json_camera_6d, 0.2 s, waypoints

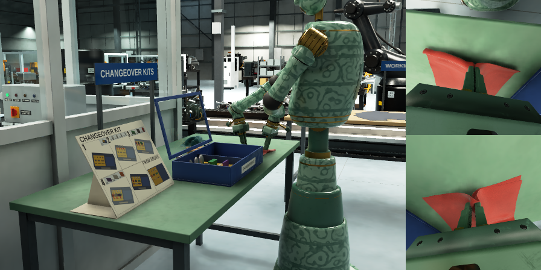R 233 57 2323, 21 98 4, 53 -15 83, 10. L 344 68 2259, -22 93 30, -53 14 -83, 2. Base. Camera 504, -1 -98 -17
{"right": {"position": [0.233, 0.057, 2.323], "rotation": [-0.819, 0.156, 0.553, 0.533, -0.153, 0.832], "gripper": 0.010}, "left": {"position": [0.344, 0.068, 2.259], "rotation": [0.817, 0.341, -0.465, -0.534, 0.142, -0.833], "gripper": 0.002}, "base": [0.000, 0.000, 0.000]}

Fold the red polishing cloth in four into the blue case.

{"right": {"position": [0.233, 0.039, 2.319], "rotation": [-0.814, 0.164, 0.557, 0.537, -0.154, 0.830], "gripper": 0.006}, "left": {"position": [0.343, 0.050, 2.256], "rotation": [0.817, 0.335, -0.470, -0.537, 0.143, -0.831], "gripper": 0.001}, "base": [0.000, 0.001, 0.000]}
